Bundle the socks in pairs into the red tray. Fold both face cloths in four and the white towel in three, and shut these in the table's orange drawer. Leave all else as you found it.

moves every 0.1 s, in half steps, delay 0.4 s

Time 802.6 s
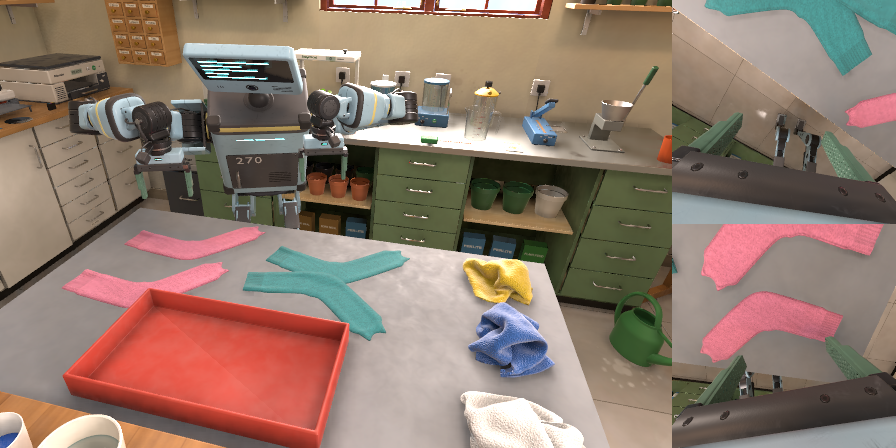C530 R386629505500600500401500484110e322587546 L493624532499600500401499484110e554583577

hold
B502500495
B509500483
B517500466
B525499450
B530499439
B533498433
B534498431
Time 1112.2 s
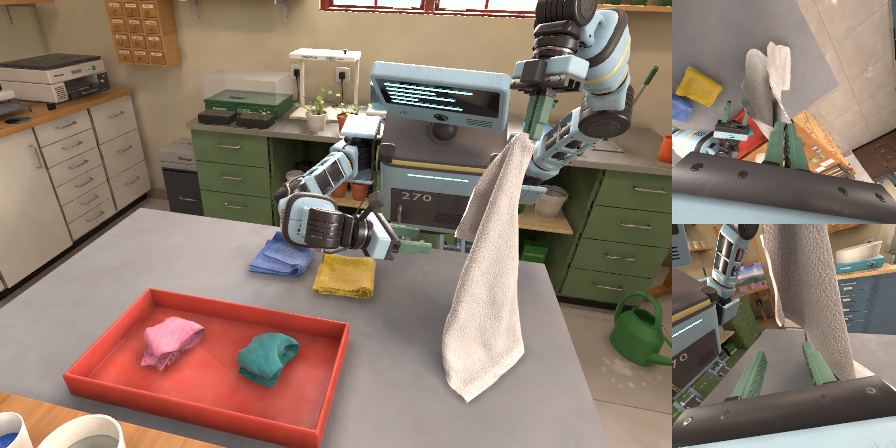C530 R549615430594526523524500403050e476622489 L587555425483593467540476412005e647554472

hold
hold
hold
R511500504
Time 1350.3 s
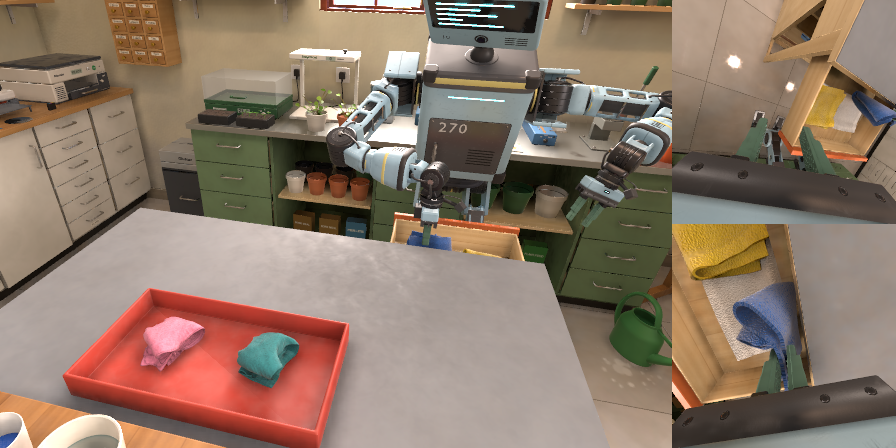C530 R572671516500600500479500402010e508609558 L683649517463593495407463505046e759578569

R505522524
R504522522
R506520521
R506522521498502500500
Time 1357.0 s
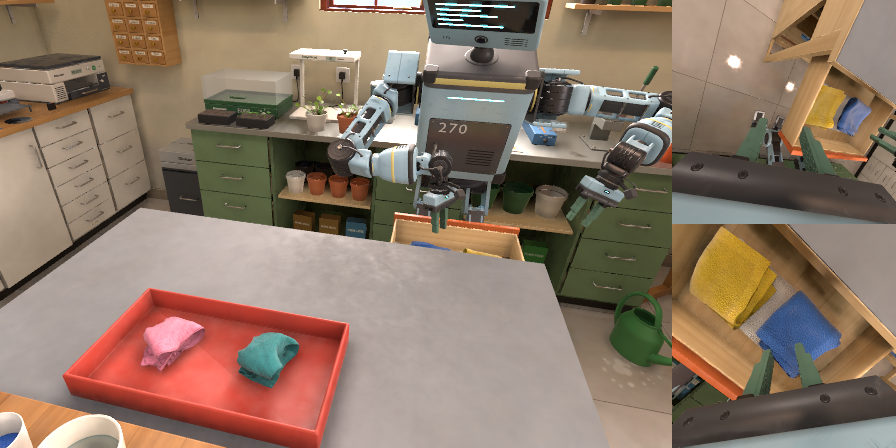C530 R586669532510599489423501436031e509620566 L683649517463593495407463505046e759578569

R508504488498532488500
R508504488498532488500
R508506488499532486500e503512514
R510508488499532486497e503514514
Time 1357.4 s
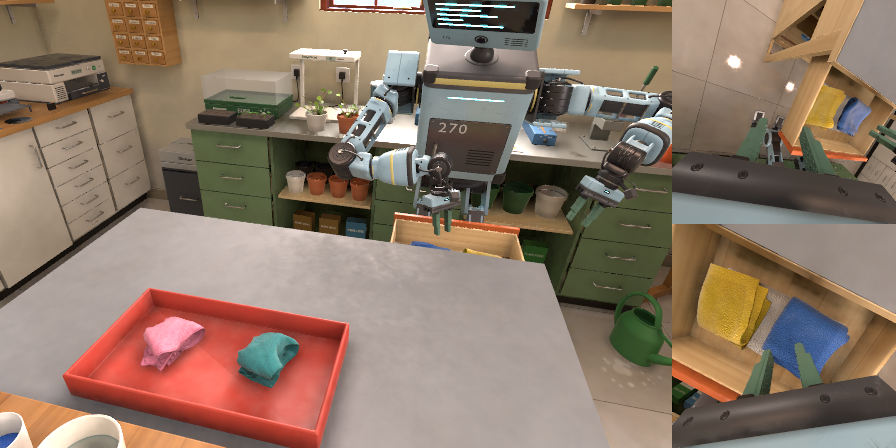C530 R588670530514598485409507458031e510624568 L683649517463593495407463505046e759578569

R508510488499534486500e503518518
R510510488499534484500
R508510488499534484500
R508512488499534484500
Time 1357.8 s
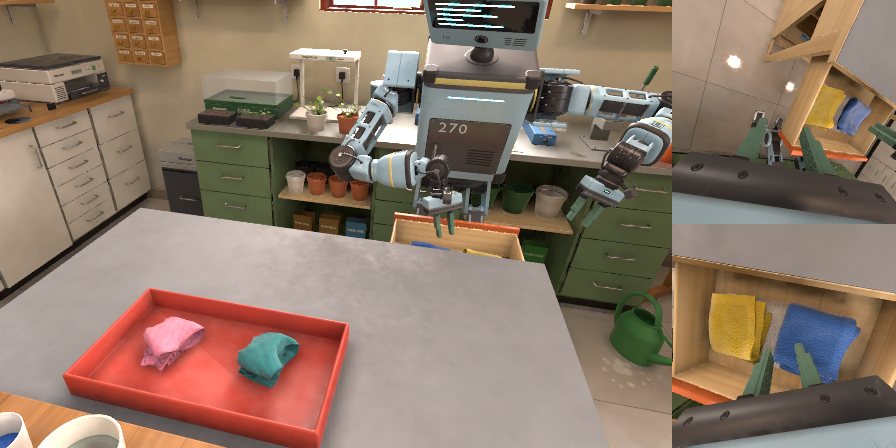C530 R590671527519596480403515481031e511628571 L683649517463593495407463505046e759578569

R510514488501534482500
R510514488501532482500
R508514488501532482500
R508514486501532482500
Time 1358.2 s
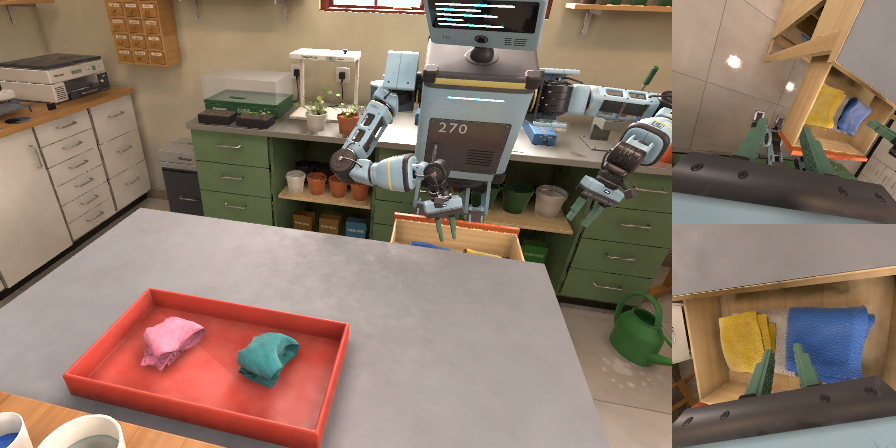C530 R592673525524594474404526506028e512632575 L683649517463593495407463505046e759578569

R508516488500530480500
R508514488502528479500
R508514490502528481500e508516521
R508512490503526483500
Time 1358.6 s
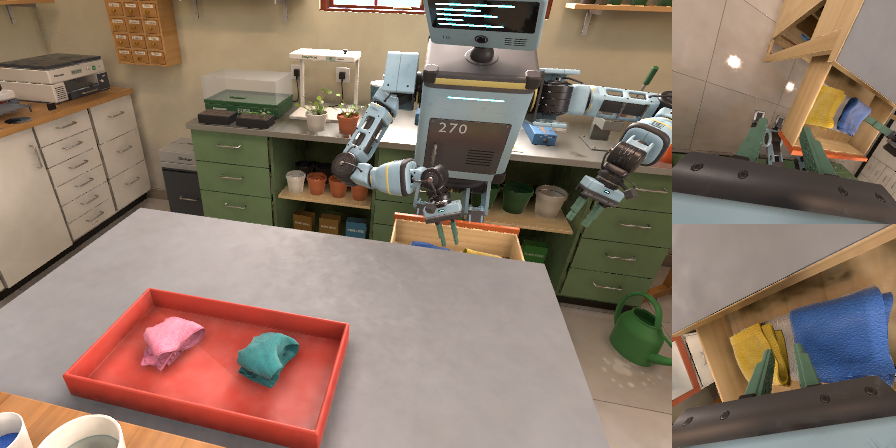C530 R594676522529590468412539529028e514637581 L683649517463593495407463505046e759578569

R506512491503524483500
R506510491503522483500
R507512493501520484500
R505510493501518485500
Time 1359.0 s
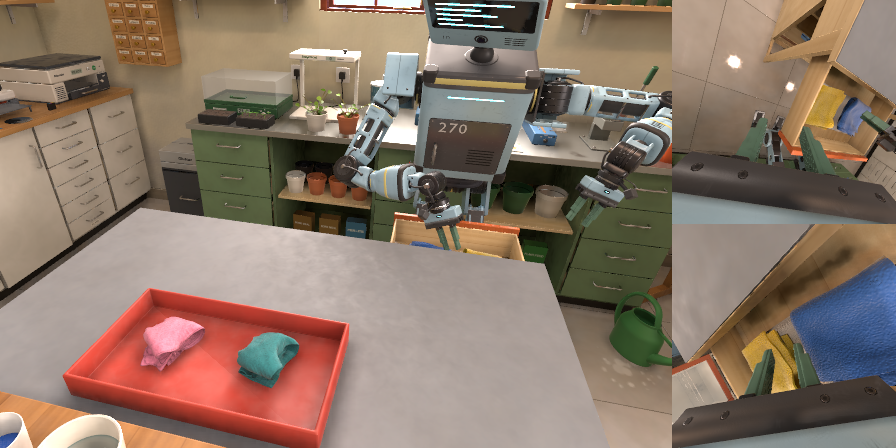C530 R596679520534586463427549547028e516641586 L683649517463593495407463505046e759578569

hold
R502500498
R502500500500500500500
R500500500
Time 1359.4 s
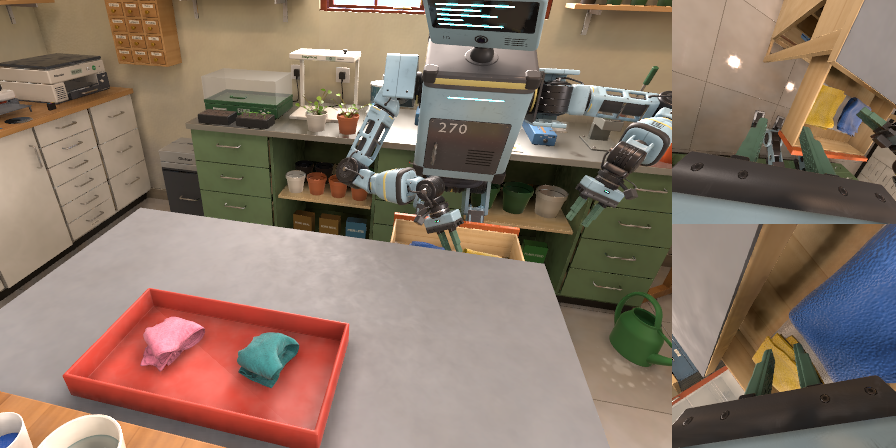C530 R597682518539582458443557559028e519645592 L683649517463593495407463505046e759578569

R502500500
R515502493
R532504488
R542506486
R548506483
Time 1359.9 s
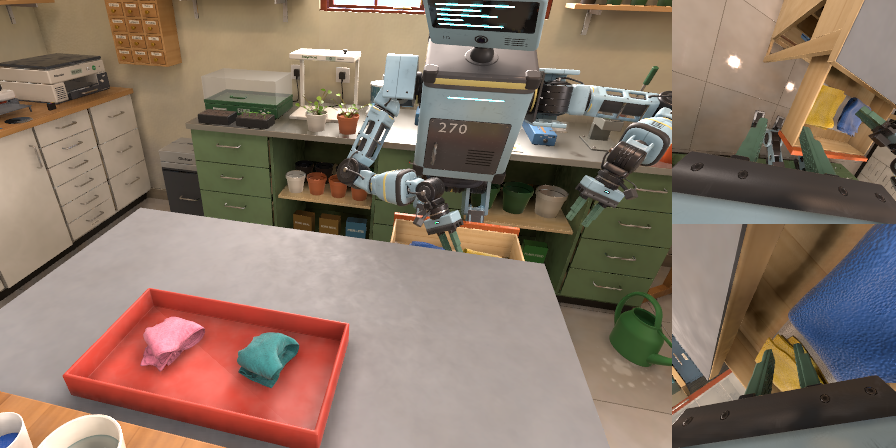C530 R598682518539582458445557560028e519646592 L683649517463593495407463505046e759578569

R548508483
R548508483e540504476
R544510483e534502477
R540510484
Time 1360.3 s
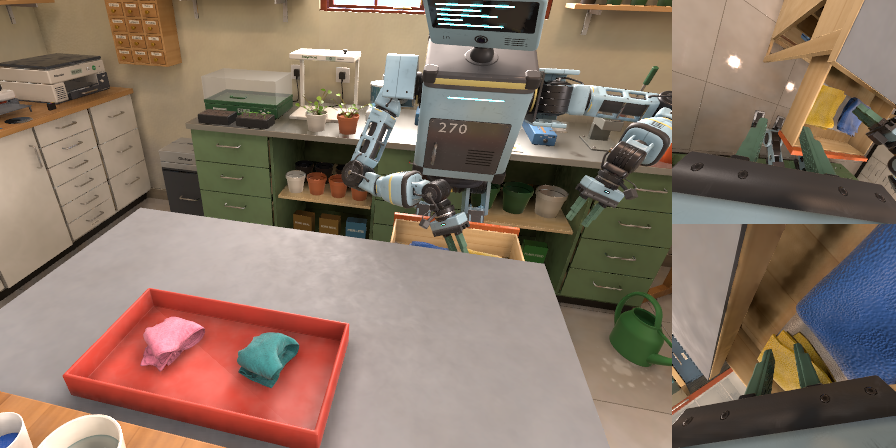C530 R603683516539582458444557560028e525647589 L683649517463593495407463505046e759578569

R534512485
R528514486
R524516487
R522518488
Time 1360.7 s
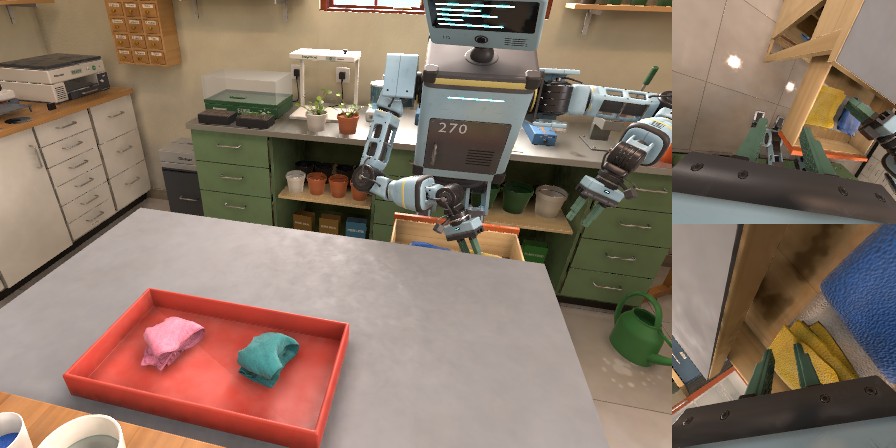C530 R613685512539582458444557560028e534648584 L683649517463593495407463505046e759578569

R515518491
R507516497
R500516500
R500516500
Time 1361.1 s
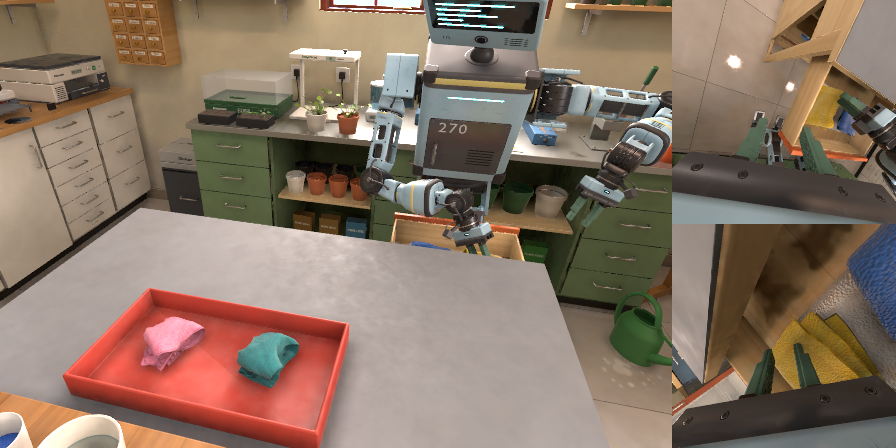C530 R620688509539582458444557560028e540649582 L683649517463593495407463505046e759578569

R500514500
R500512500
R500512500
R500512500
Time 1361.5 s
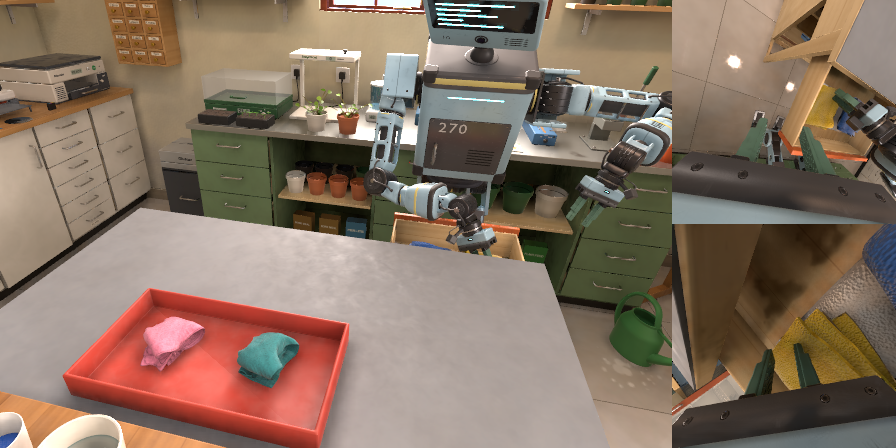C530 R622692508539582458444557560028e543649581 L683649517463593495407463505046e759578569

hold
hold
hold
R497504505
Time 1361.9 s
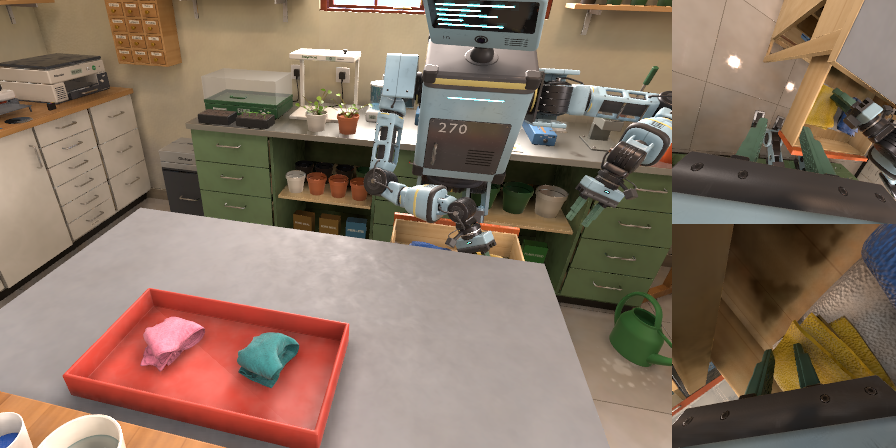C530 R622694508539582457444557560028e543650582 L683649517463593495407463505046e759578569

R495504505
R491502508
R489502508
R489504508e486498503
R489504508
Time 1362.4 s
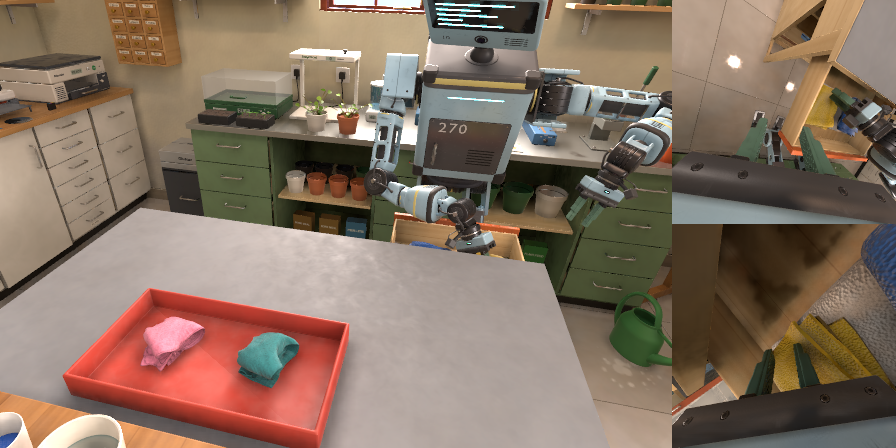C530 R622695508539582457444558560027e543650582 L683649517463593495407463505046e759578569

R489502508502502500497
R487502509
R487504509
R489504508500500502503
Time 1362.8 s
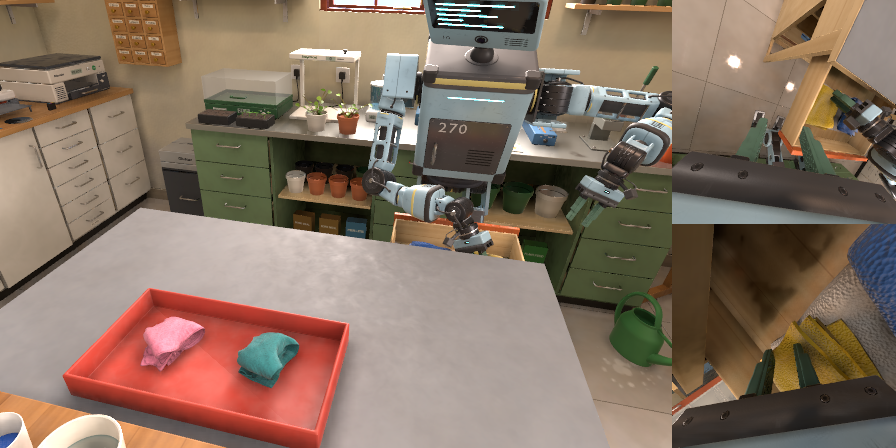C530 R620695509539582457444558560027e541650583 L683649517463593495407463505046e759578569

R489502508
R489502508
R489504508
R489504506
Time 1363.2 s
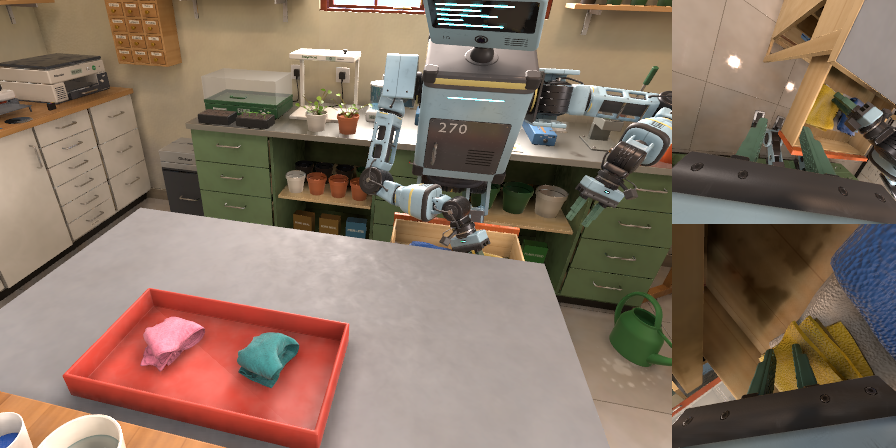C530 R618695511539582457445558561024e539650585 L683649517463593495407463505046e759578569

R489504506
R491502506
hold
hold
